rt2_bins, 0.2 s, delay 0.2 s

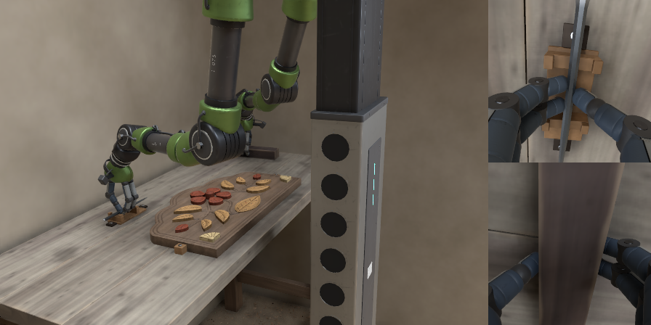R 497 -621 17, 3 -1 -100, -25 97 -2, 46, tips 0 -32 145, 12 32 146, -12 28 146. L 534 115 23, 0 1 -100, 100 3 0, 3, tips 0 11 145, 12 -9 147, -12 -10 146. Base. Camera -422 1114 560, 45 -84 -29, -88 -46 -3

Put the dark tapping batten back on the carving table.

0 128 128 139 129 128 128 140 128 124 128 128 132 128 128 133 128 128 128 136 128 128 128 224 128 133 128 128 123 128 128 124 128 128 128 128
